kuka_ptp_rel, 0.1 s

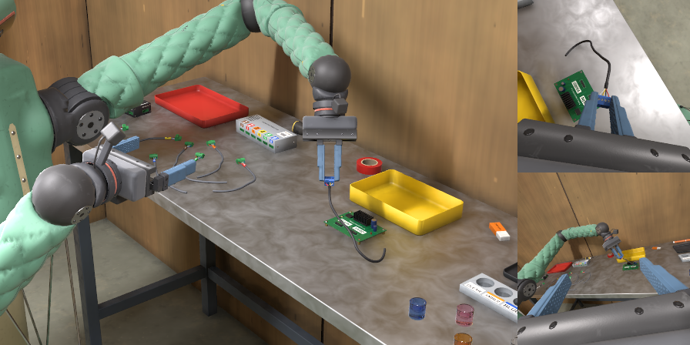R joints 64 26 -31 104 -59 65 -26, 715 14 321, -19 98 -7, 98 18 -10, 110. L joints -14 108 19 115 -63 58 -21, 681 466 124, 35 -36 -87, -73 -68 -1, 19. Torso joints 472. Camera 1746 -749 888, -66 62 -43, 69 72 -1

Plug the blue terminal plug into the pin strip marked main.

L: PTP_REL {A1 -1.90, A2 0.00, A3 1.51, A4 -1.40, A5 2.53, A6 1.17, A7 -5.78}
L: GRIP(0.3)
